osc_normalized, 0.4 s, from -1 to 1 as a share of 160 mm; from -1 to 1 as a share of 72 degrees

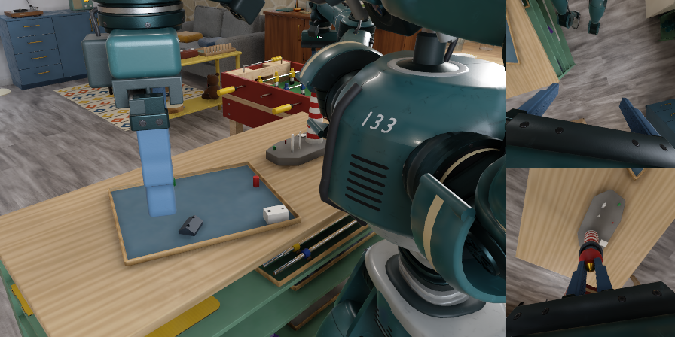R -111 -793 277, -1 1 -100, 93 -36 -1, 16. L 383 163 452, 0 0 -100, 0 100 0, 110. Base. Camera 370 516 622, -18 -87 -45, -98 20 -1

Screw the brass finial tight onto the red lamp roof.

[-0.002, 0.000, -0.001, -0.004, 0.005, -0.632, 1.00, 0.000, 0.000, 0.000, 0.000, 0.000, 0.000, -1.00, 0.000, 0.000, 0.000]
